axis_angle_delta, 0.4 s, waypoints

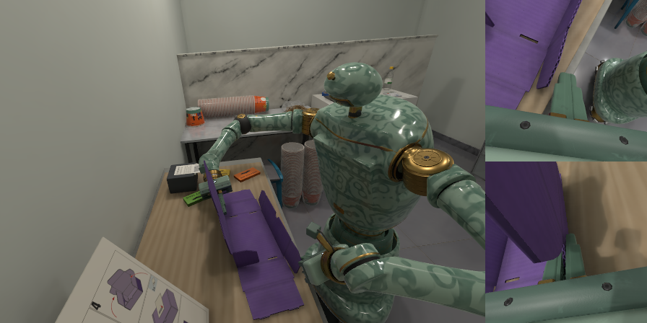R 631 -48 51, 7 91 -42, 98 -14 -14, 3. L 489 224 39, 2 -71 -70, -100 -4 1, 0. Base. Camera 768 559 567, -30 -83 -47, -92 38 -6

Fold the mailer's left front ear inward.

right position: 0.0 0.0 -0.2; rotation: 0.21 -0.95 0.24 0.1; gripper: 0.0
left position: 4.6 -0.4 1.3; rotation: 0.00 -0.02 -1.00 10.9; gripper: 0.0
base: 0.0 0.0 0.0
